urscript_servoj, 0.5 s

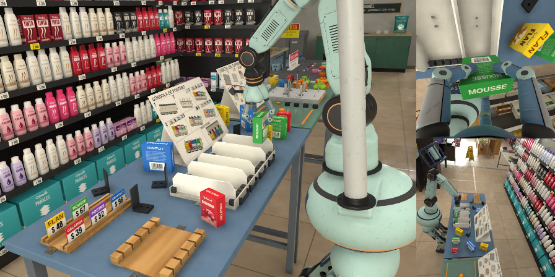R joints 12 -1 130 -16 43 114, 311 -119 170, -1 -21 -98, -41 -89 20, 40, tips 0 -27 145, 22 11 145, -29 16 147. Torso joints 279. Base. Camera -194 1030 565, 50 -79 -35, -85 -53 -3
servoj([0.2019, -0.0131, 2.2706, -0.2777, 0.7433, 1.9953])
rq_move(182)
set_thumb([0.000, -0.027, 0.145])
set_index([0.022, 0.011, 0.145])
set_middle([-0.029, 0.016, 0.147])
set_torso([0.279])
set_base([0.000, 0.000, 0.0000])

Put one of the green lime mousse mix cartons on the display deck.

servoj([0.2075, 0.0983, 2.3126, -0.3460, 0.5873, 2.0655])
rq_move(209)
set_thumb([0.000, -0.022, 0.144])
set_index([0.016, 0.009, 0.143])
set_middle([-0.016, 0.009, 0.142])
